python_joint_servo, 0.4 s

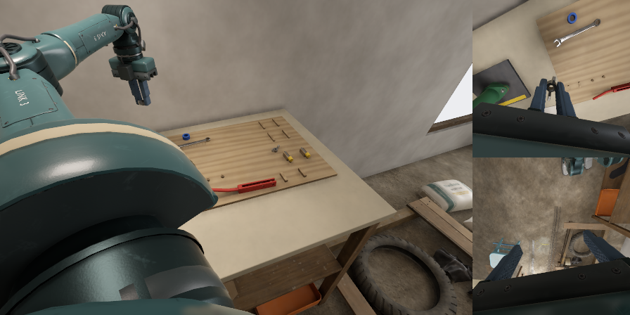R joints -4 119 19 109 122 -93 26, 356 -382 369, 0 0 -100, 0 100 0, 110. L joints 64 102 -61 59 -87 95 -2, 223 748 243, 1 -1 -100, 63 -77 1, 17. Torso joints 419. Base. Head 54 40. Camera 78 69 556, 45 62 -64, 81 -58 0
right.servo_j([-0.068, 2.083, 0.334, 1.895, 2.135, -1.624, 0.445])
right.gripper.move(0.110)
left.servo_j([1.116, 1.776, -1.070, 1.021, -1.513, 1.664, -0.042])
left.gripper.move(0.017)
torso.move(0.419)
base.move(0.000, 0.000, 0.000)
head.move(0.949, 0.700)

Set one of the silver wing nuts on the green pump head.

right.servo_j([-0.070, 2.083, 0.334, 1.896, 2.135, -1.622, 0.445])
left.servo_j([1.109, 1.750, -0.959, 0.856, -1.616, 1.746, -0.080])
left.gripper.move(0.010)
head.move(0.947, 0.700)
